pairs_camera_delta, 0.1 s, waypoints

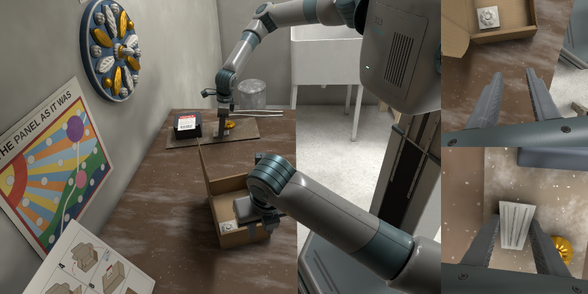R 3 -66 1394, -7 79 61, 3 -61 79, 46. L 98 205 763, 3 57 82, 97 -21 11, 36. Base. Camera 820, -10 -79 -61

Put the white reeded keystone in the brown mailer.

R: position x=-6 y=-38 z=-30 rotation rx=+0.0 ry=-0.1 rz=+0.1 grip=-8 | L: position x=+0 y=+0 z=+0 | base forward=+0 left=+0 turn_left=+0.0
